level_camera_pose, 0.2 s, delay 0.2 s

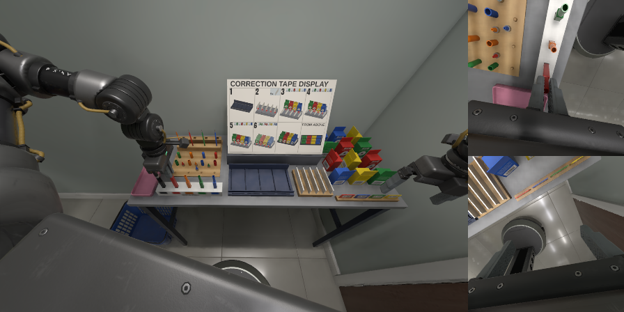R 478 387 198, 0 100 0, 96 0 -27, 110. L -231 463 319, 0 100 0, -2 0 -100, 8. Camera 597, 0 76 65, 100 0 0
R620597299500600500596500473110 L442616330500600500498500400008

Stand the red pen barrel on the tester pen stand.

L442619330500600500498500400000
